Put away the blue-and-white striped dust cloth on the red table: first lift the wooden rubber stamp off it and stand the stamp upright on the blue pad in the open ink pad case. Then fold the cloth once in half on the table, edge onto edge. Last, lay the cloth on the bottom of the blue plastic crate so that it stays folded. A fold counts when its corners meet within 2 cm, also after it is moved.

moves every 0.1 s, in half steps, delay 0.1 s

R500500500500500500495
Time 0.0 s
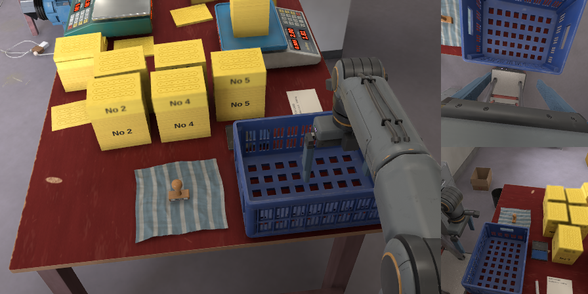C548 R557705412500600500600500509128e556620308

R493502503500498500500
R481504507500494500479
R459506516500486500500
R434510524502480501481
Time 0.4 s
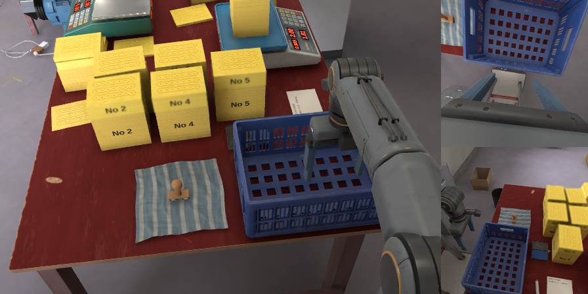C548 R554705413500600500599500512107e556620308

R413514532501474503500
R401516536501468503487
R394518539501466503500
R394518539502466504491
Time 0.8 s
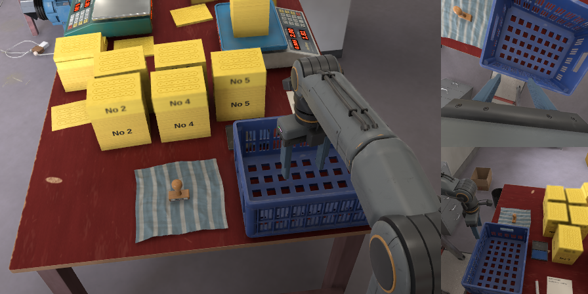C548 R536708420499600500595501532076e555621316

R394518539502468504500
R394518539502468504500
R393518540502466504500
R394518539502466504500
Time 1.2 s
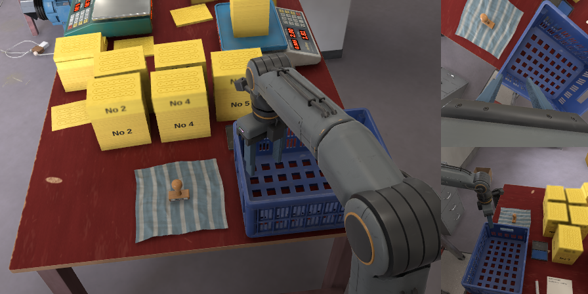C548 R514712428498600500585502553067e550622327

R394520539502466504500
R396524540501468503497
R399532539501468503500
R401540536502468504500
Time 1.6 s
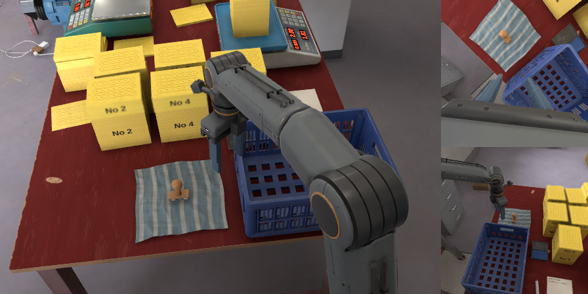C548 R492717436497600500569502572067e541626340

R406550535502468504500
R410560532502468504500
R416568531502470504500
R421570530502472504500
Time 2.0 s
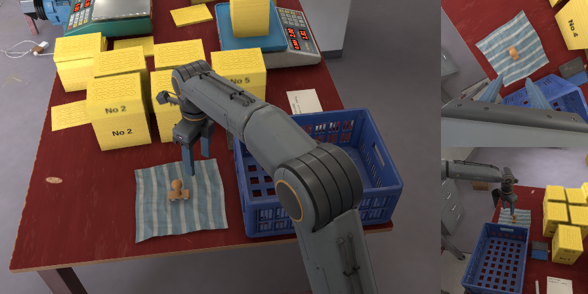C548 R472728442495600500550503586064e530633352

R433566526501476503500
R448554519501480503500
R464536512501486503500
R477520509502492501500
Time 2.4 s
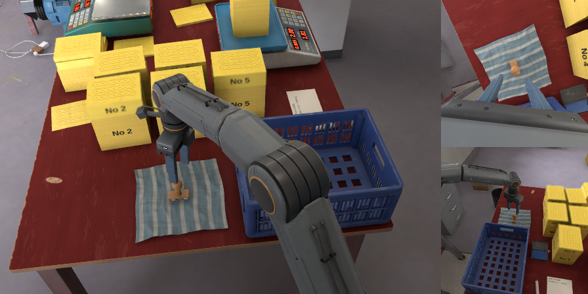C548 R459741447494600499535503593064e521642362

R490508505
hold
hold
R501502498
R500512500
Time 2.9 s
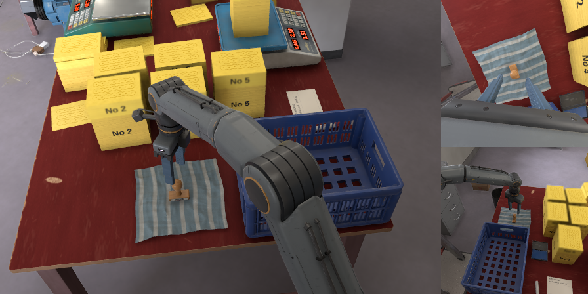C548 R457742448494600499533503594064e519644364

R497524501
R493546500
R491562499
R493570500
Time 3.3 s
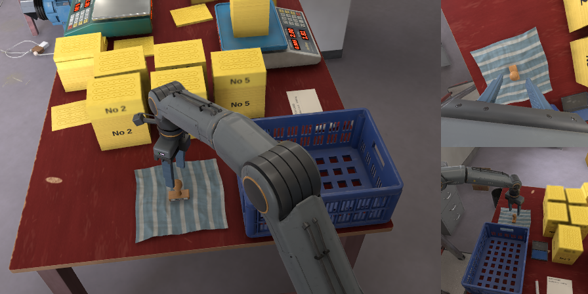C548 R457748448494600499533503594064e518645365

R497566501
R500552500
R500534500
R500516500
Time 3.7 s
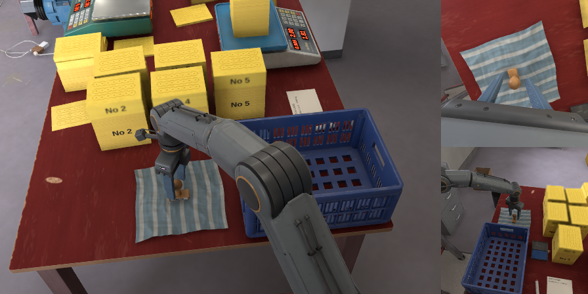C548 R456761448494600499533503594064e516649368

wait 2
R500498500500500500460
R500500500500500500460
R500500500500500500460
hold
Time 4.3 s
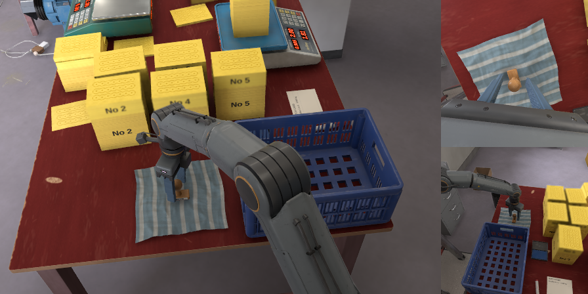C548 R456763448494600499533503594064e515649368

hold
R500498500500500500471
hold
R500500500
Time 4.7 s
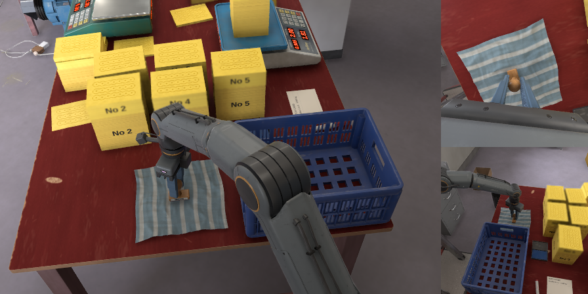C548 R456763448494600499533503594030e515649368

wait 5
R504488505500504500500
R511472509500508500500
R520444520502516501500
R529424528500522500500
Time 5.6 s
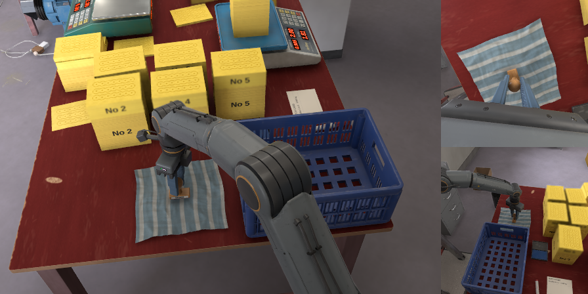C548 R457761449494600500536503593030e516648368

R536406533500528500500
R539400535500532500500
R540394538500532500500
R541398540498532499500
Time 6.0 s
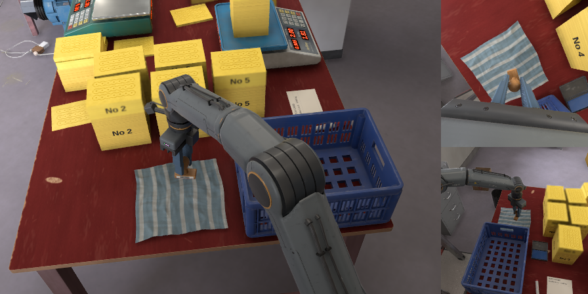C548 R463742455493600501553502585030e521645366

R541400543500534500500
R543408551500536500500
R546426565500536500500
R546448580500538500500
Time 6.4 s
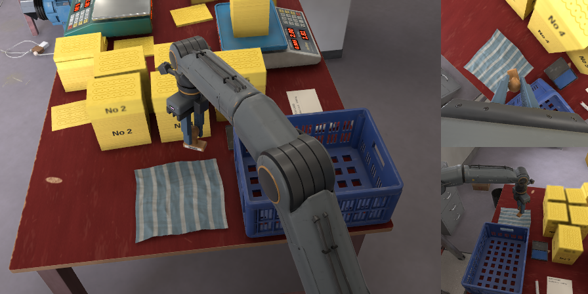C548 R472721465493600503572503569030e525645369

R547474592500538500500
R549494601501538498500
R560510596501538498500
R572512584500540500500
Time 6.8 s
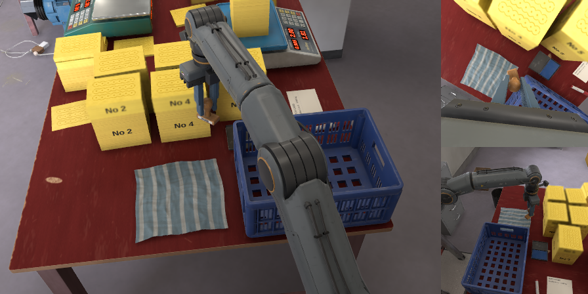C548 R482714483495600504588503547030e525658383

R588512571502540501500
R596518557502538501500
R596526543503538499500
R586546536498538499500
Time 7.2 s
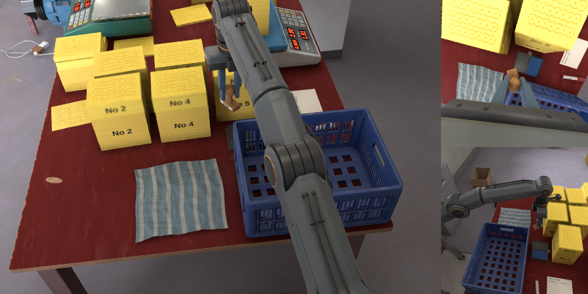C548 R499717498495600506598503520030e531673396

R569570530498538499500
R554592527501538498500
R536600521501534498500
R524604518500532500500
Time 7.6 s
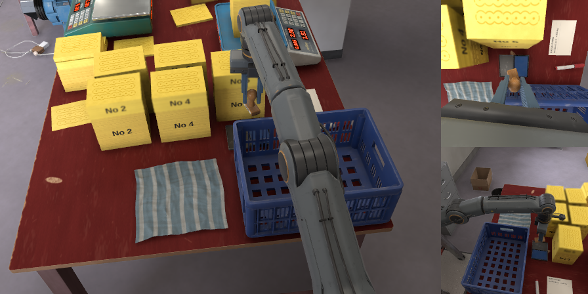C548 R514731505498600506600503493030e537674398

R515594514500526500500
R511570509503520499500
R506544506503512499500
R504524505500508500500
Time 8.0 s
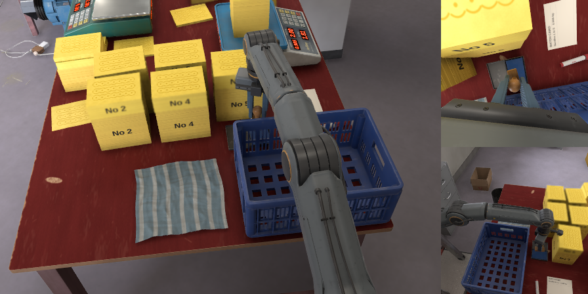C548 R518750508499600507596502473030e539676399

R501510503
hold
hold
hold
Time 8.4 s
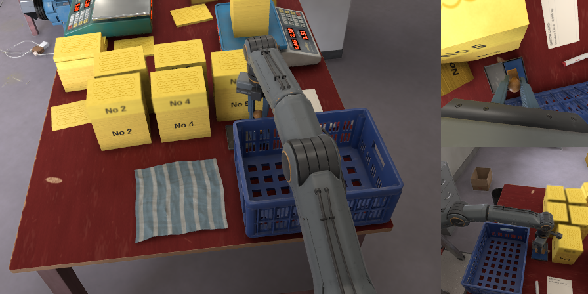C548 R518753509500600507595502470030e539677400

R500508500
R503518499
R503528499
R503528499
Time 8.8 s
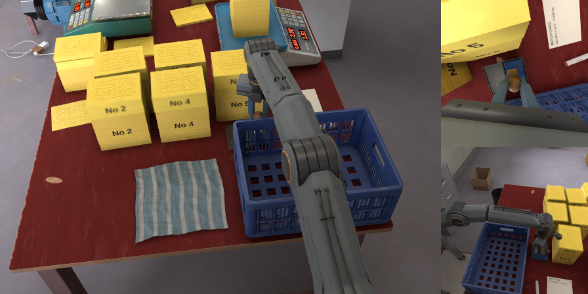C548 R519756509500600507595502470030e539677400

R500524500
R500514500
R500508500
hold
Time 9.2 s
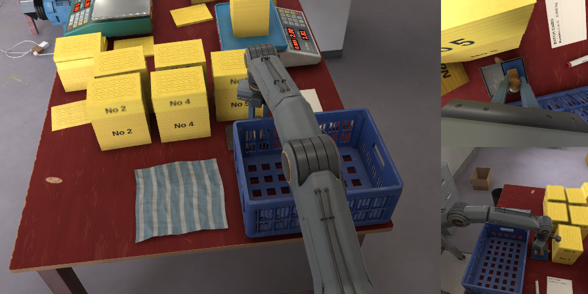C548 R519760509500600507595502470030e539677401

hold
R500502500502500501526
hold
hold
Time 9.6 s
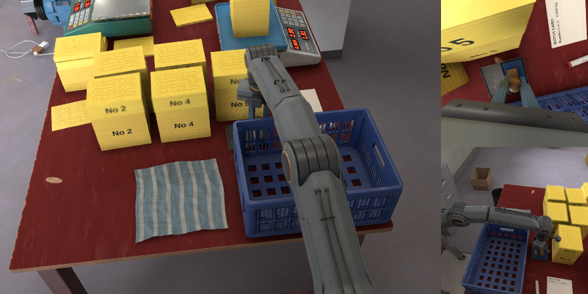C548 R519760508499600507595503470030e539677400

hold
hold
hold
R498492499
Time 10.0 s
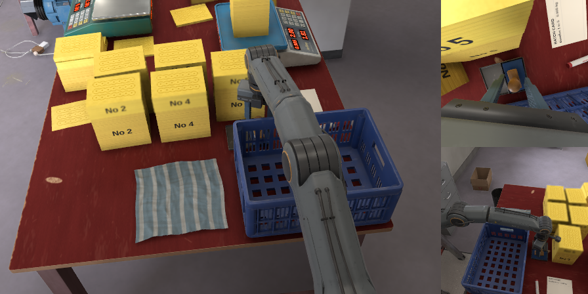C548 R519760509499600507595503470056e539677400

R496482495500502500500
R492460490500506500500
R486436484498510499500
R480414480498512499500
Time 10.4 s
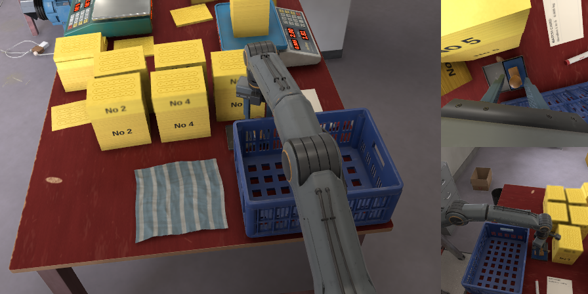C548 R518755507499600507594503467056e539675399

R477404476499514502500
R478398471499516502500
R475396469499516502500
R463404462497518501497
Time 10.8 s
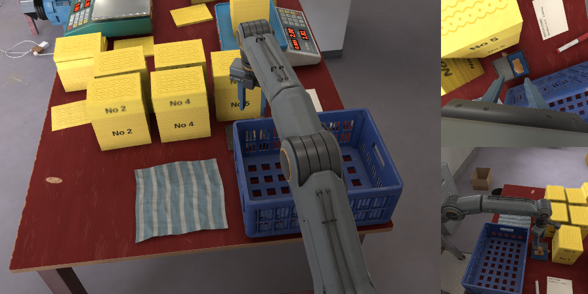C548 R513734502500600507590503458056e537669395

R453418448497520501500
R441442436497524501500
R433470426497524501500
R427498422497524501500
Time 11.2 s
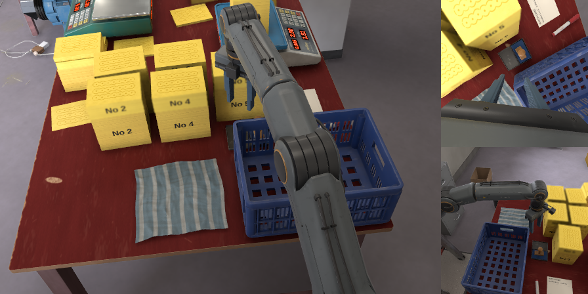C548 R503719491500600506583503444053e533660388

R426516419499524502488
R428524420499524502483
R427526422499522502500
R426528423497522501497
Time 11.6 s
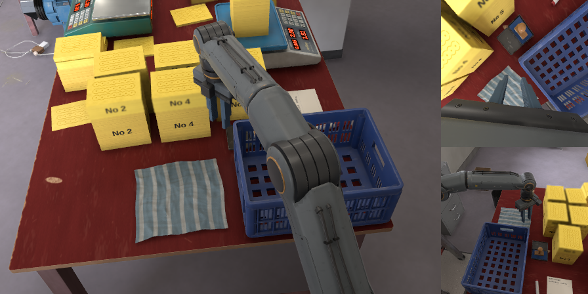C548 R487723474501600505572503430036e529648375

R427528422497522501500
R427528422497522501500
R425526421498522503500
R425528421498522503500
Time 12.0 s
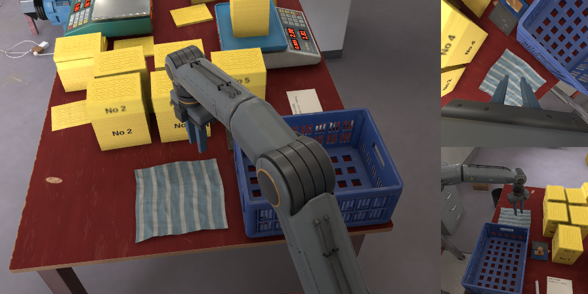C548 R472729458502600503560502420033e524643366

R428526420499522502500
R427528422497522501497
R427528422497522501500
R427534425499522502500
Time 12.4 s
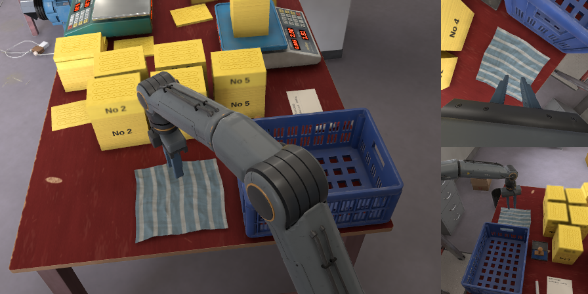C548 R457734441501600502546501411033e520640358

R431542427499524502500
R435556432498524503500
R440568438496522502500
R449578443497520501500
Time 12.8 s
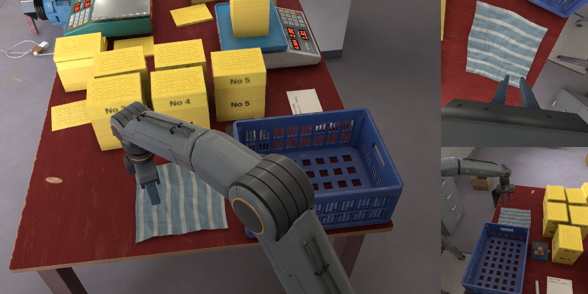C548 R443745426501600501530501405030e514640353

R457584453499518502500
R466580464499516502500
R476566475499512502500
R483548482499508502500
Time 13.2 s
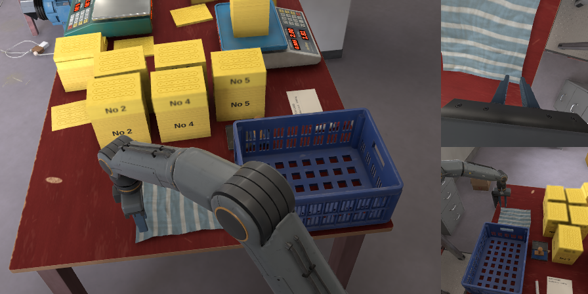C548 R435761417501600500518500402030e506644353

R490528489499506502500
R496514495
hold
hold
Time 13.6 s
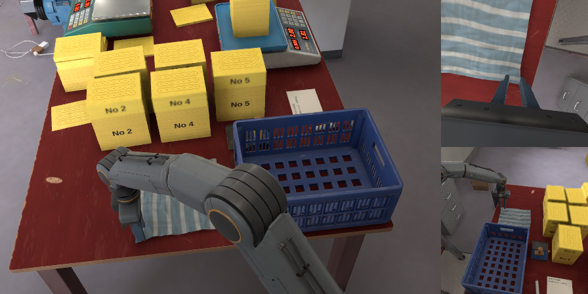C548 R433767415500600500514500401030e504646354

hold
R498500499
R497504501
R496508500
R496508500
R497506498
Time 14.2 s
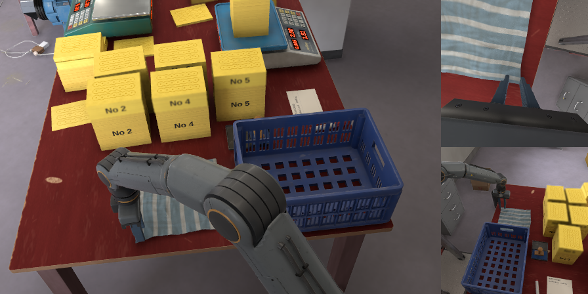C548 R432768415500600500514500401030e503647354

R497508498
R497508498
R498510499
R500510500
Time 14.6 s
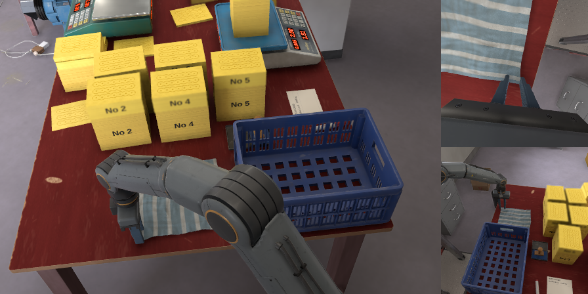C548 R432769414500600500514500401030e502647354

R500512500
R500510500
R500500500
hold
hold
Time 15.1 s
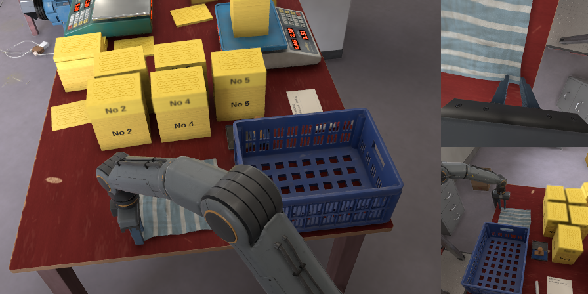C548 R431770414500600500514500401030e502648354

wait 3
R500502500502500501500
R500504500502500501490
R501504498500500500490
R502504497500500500490
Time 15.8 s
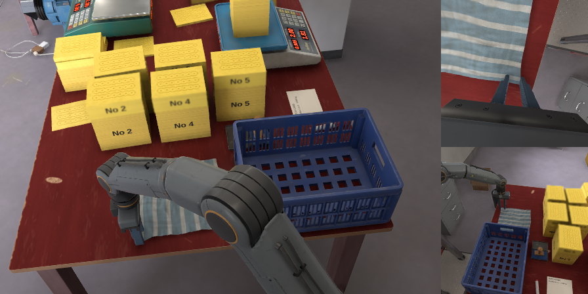C548 R431770414500600500514500401030e502647354

R502504494
R502504494500500500490
R502504494500500500490
R502504494500500500495
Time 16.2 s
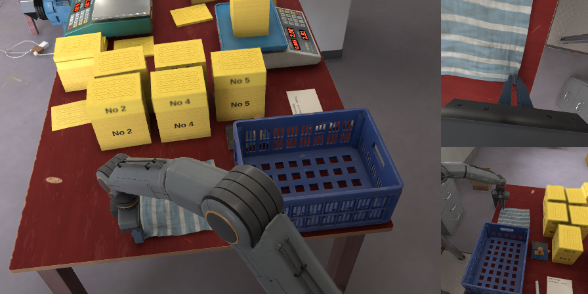C548 R432770413500600500514500401010e502647354

R501504491500500500495
hold
R500496500
R498484511
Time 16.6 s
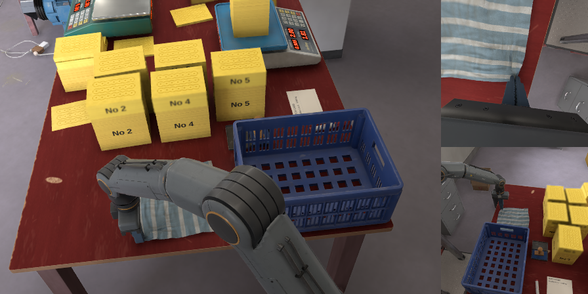C548 R432770412499600501514501401003e503646353

R494462527
R492442542
R490430556
R491426566
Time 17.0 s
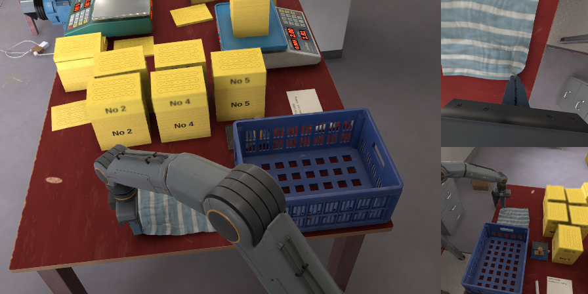C548 R431763417499600500514501401003e503647354

R489434576
R488448585
R488474590
R489498591
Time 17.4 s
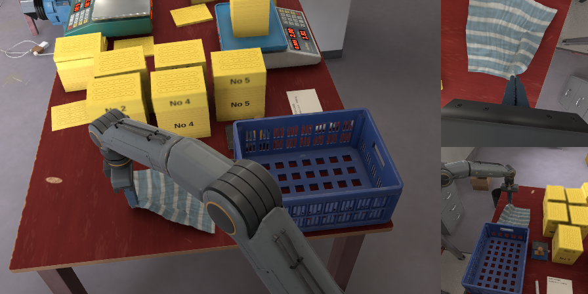C548 R428750433499600500514500401003e502652361

R490518574
R494524553
R495518530
R497512519
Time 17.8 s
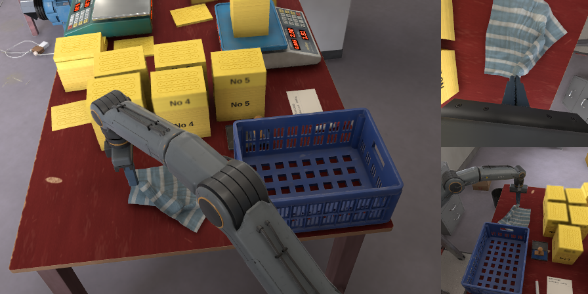C548 R426752448500600500514500401003e498665371

hold
hold
hold
hold
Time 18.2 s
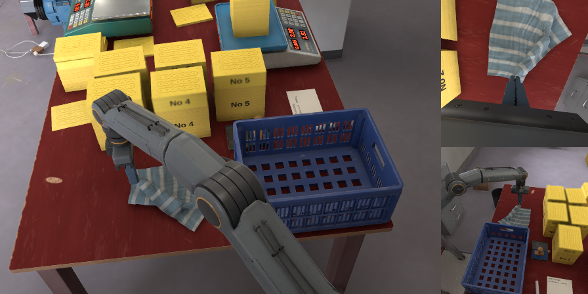C548 R426753450499600500514500401003e497667373

hold
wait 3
R496502509
R494504520500502500500
R495508530
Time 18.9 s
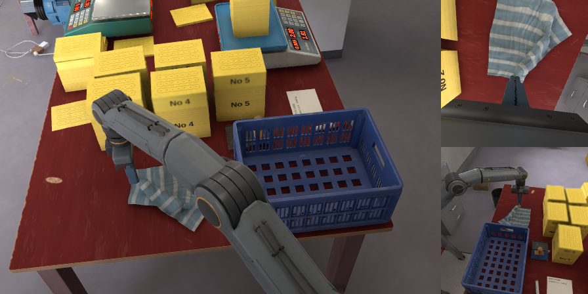C548 R425753451499600501514501401003e497668373

R493506533500504500500
R493506529
R494504517
R497500508
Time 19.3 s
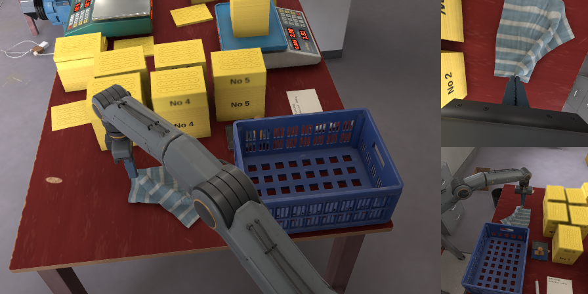C548 R424755457500600500512500401003e494676378

hold
hold
hold
hold
R497506505502500501500
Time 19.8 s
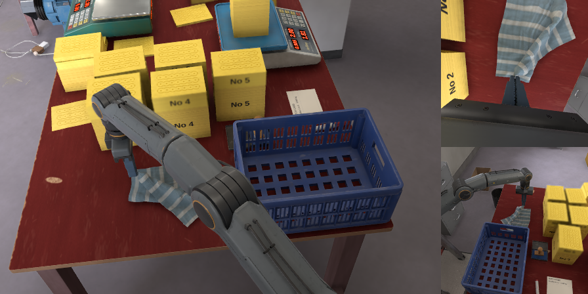C548 R424755458500600500512500401003e494678379

R491516513503500502500
R485534526507500504500
R482546536508500505500
R486548534506500506500
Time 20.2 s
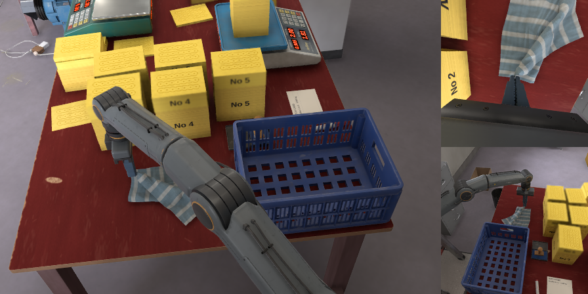C548 R421760462497600504512504401003e493680380

R490540527
R495528516
R497518508502500501522
hold
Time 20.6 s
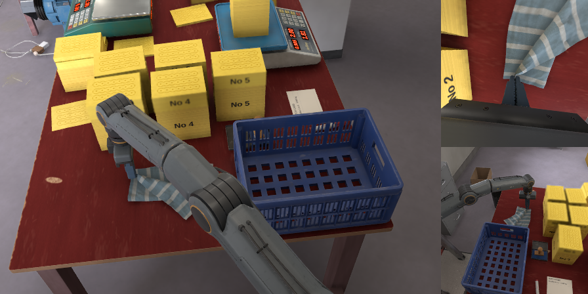C548 R419767467495600505512506401003e492688383

R502498501
R500496500
hold
R500496500
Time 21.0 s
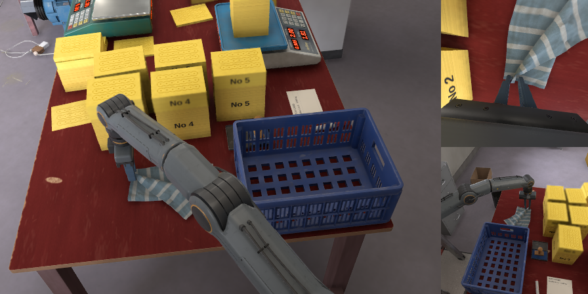C548 R420767467495600506512506401025e492687383

R500494500
R501484498
R503474492500500500492
R511466476
